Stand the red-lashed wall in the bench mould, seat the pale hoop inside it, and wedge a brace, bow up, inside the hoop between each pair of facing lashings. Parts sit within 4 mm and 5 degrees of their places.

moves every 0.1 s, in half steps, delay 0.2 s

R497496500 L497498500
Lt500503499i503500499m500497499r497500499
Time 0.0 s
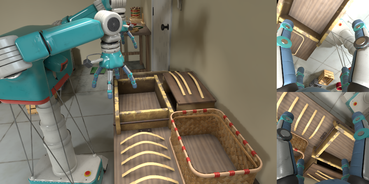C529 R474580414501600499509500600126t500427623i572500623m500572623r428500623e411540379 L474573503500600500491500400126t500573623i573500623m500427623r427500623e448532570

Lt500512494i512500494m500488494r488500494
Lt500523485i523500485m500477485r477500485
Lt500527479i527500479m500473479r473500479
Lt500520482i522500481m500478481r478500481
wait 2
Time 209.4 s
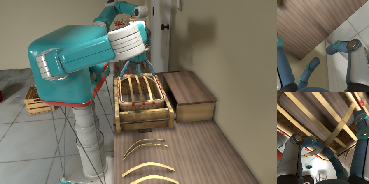C529 R495602482499600500511500401005t500491611i575500622m500510611r421500620e489542412 L502598583500600500401500489021t500517611i596500609m500483611r404500609e454543638

R498506503
R497500500
hold
hold
R498508503498500496500
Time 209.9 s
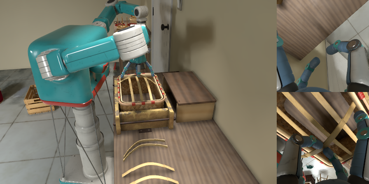C529 R494605485498600500511500401005t500491611i575500622m500510611r421500621e490543414 L502598583500600500401500489021t500517611i596500609m500483611r404500609e454543638

R496520505496500492500
R498520506
R500514503498500496500
R504506501498500499500
R507500500500500497500
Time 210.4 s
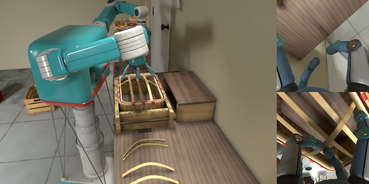C529 R495610486502600498511498401005t500491611i575500622m500510611r421500621e490544416 L502598583500600500401500489021t500517611i596500609m500483611r404500609e454543638

R506498499501500486500e494482501
R503496500502500474500
R504496501502500477500
R509498502502500484500
R507502500501500486500
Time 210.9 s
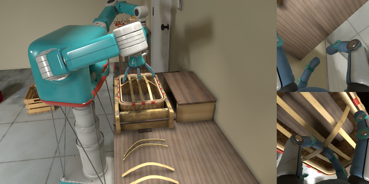C529 R497610486516599499510497401006t500490611i575500622m500510612r421500621e489541416 L502598583500600500401500489021t500517611i596500609m500483611r404500609e454543638

R503506500502500484500
R496508499502500487500
R494506498502500491500
R496504499
R497500500500500500500
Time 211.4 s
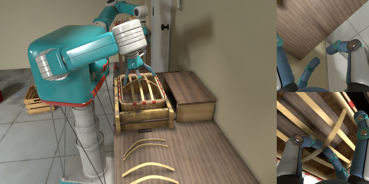C529 R497611486527596501510498401006t500490611i575500622m500510612r420500620e489540417 L502598583500600500401500489021t500517611i596500609m500483611r404500609e454543638

R497498500499500502500
hold
hold
Rt500506496m500491494
Rt500502499m500497498
Rt500499500m500501500r499500500
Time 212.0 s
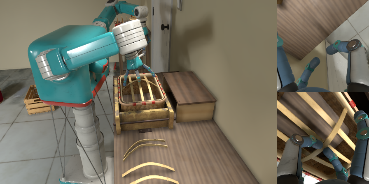C529 R497612486527596500510497401006t500490612i575500622m500510612r421500621e489540417 L502598583500600500401500489021t500517611i596500609m500483611r404500609e454543638

Rt500498500m500502500r499500500
Rt500496500m500504500r501500500
Rt500495500m500505500r501500500
Rt500494500i509500496m500506500r492500495
Ri516500491r489500493
Rt500498500i513500493r490500493
Ri511500493
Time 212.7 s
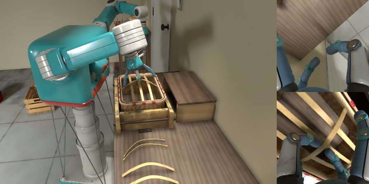C529 R497612486527596500510497401018t500484611i579500620m500516612r416500618e489540417 L502598583500600500401500489021t500517611i596500609m500483611r404500609e454543638

R497496500i508500494r496500497
R497482500i506500495r495500496
R499468494r496500497
R502466467500500503500i503500497r493500494
R503474437501500506500
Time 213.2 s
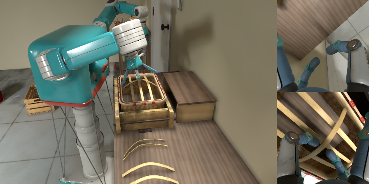C529 R497609486527596500510497401021t500483611i594500611m500517612r410500614e488538416 L502598583500600500401500489021t500517611i596500609m500483611r404500609e454543638

R503490410501500506500r497500497
R503506397499500504500r497500497
R503516392499500504500r497500497
R503520392499500504500i503500497r497500497e445516401
R502522394501500506500r497500497e437516407
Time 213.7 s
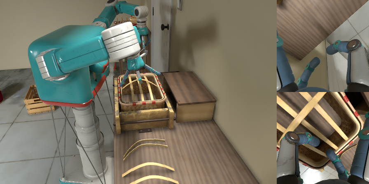C529 R498607465523597500510498401021t500483611i594500610m500517612r407500611e479540391 L502598583500600500401500489021t500517611i596500609m500483611r404500609e454543638

R502522394499498504500r497500497e431520413
R504524395499498504500e428520423
R504526395499500504500
R504526395499500504500
R502530394499500504500
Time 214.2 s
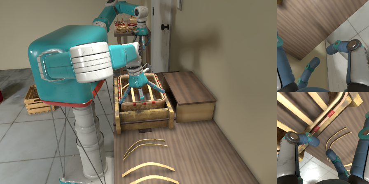C529 R499614436518598501511499401021t500483611i594500610m500517612r407500611e460545368 L502598583500600500401500489021t500517611i596500609m500483611r404500609e454543638

R504530395500500503500
R504532398500500503500
R504534398499500504500
R504536398499500504500e453506482
R504538398500500503500
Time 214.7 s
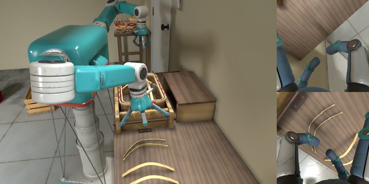C529 R500623407514599501511499401021t500483611i594500610m500517612r407500611e441550357 L502598583500600500401500489021t500517611i596500609m500483611r404500609e454543638

R503540402500500503500
R503544417499500504500
R502544434499498504500
R502540461
R501532486499500502500
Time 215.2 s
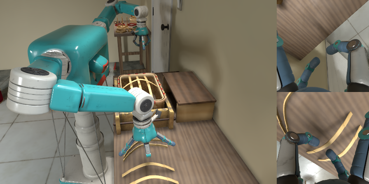C529 R502635381510599501511500401021t500483611i594500610m500517612r407500611e435553354 L502598583500600500401500489021t500517611i596500609m500483611r404500609e454543638

R498516499
hold
hold
hold
hold
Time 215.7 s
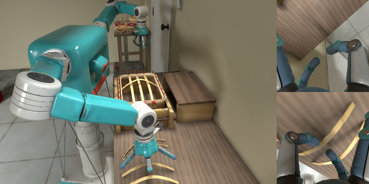C529 R502641378509600501512500401021t500483611i594500610m500517612r407500611e436555354 L502598583500600500401500489021t500517611i596500609m500483611r404500609e454543638

hold
R502496501
hold
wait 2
R497504500502502491500
R496508502502502484500t500504500i502500498m500495500
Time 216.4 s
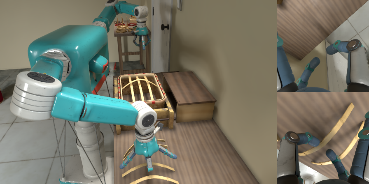C529 R502641378510600501512500401021t500483611i594500610m500517612r407500611e437555354 L502598583500600500401500489021t500517611i596500609m500483611r404500609e454543638

R494508501501500488500t500505500m500494500
R498504499500500493500t500505500
R500502500t500505499m500494499
Rt500505499m500494499
Rt500501500m500498499
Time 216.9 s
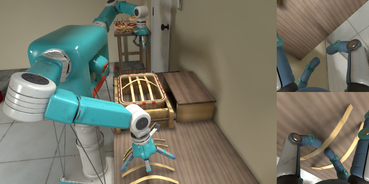C529 R502643378518598502511500401010t500488611i594500611m500512612r407500611e433555354 L502598583500600500401500489021t500517611i596500609m500483611r404500609e454543638

Rt500502498i502500498m500496496r497500498
R500498500t500504496i499500501m500492493r500500499
Rt500506495i496500503m500490493r503500503
R500496500t500503498i496500503m500495498r505500504
R499484502m500495497r505500504
